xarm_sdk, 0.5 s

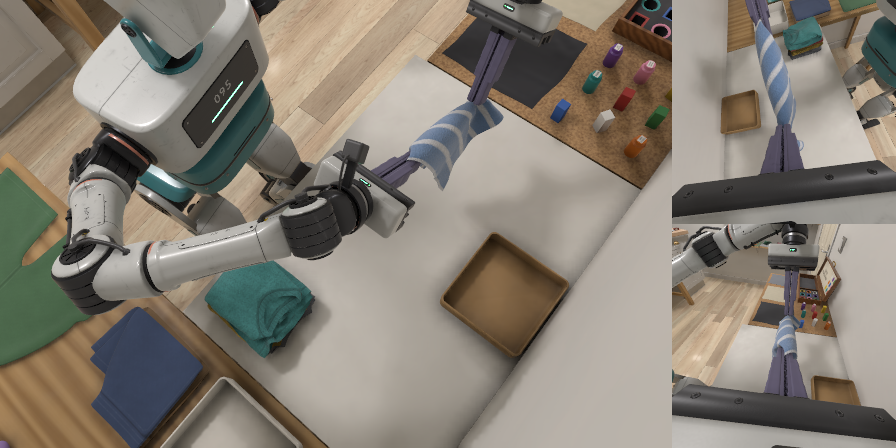R 529 13 316, 10 79 -60, 99 -14 -1, 2. L 558 196 275, 0 -54 -84, -98 18 -11, 2. Base. Camera 692 -330 1065, -26 25 -93, 85 52 -10
right.set_servo_cartesian([528.8, 12.8, 315.8, -179.0, -52.9, 81.2])
right.set_gripper_position(13)
left.set_servo_cartesian([557.7, 196.1, 274.9, -172.4, -32.0, -104.6])
left.set_gripper_position(13)
base.move(0.0, 0.0, 0.0)

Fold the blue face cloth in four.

right.set_servo_cartesian([526.1, 13.7, 371.7, -179.3, -46.3, 81.7])
right.set_gripper_position(17)
left.set_servo_cartesian([552.3, 174.1, 258.0, -178.6, -38.5, -99.2])
left.set_gripper_position(11)
base.move(-0.1, 0.0, 0.0)
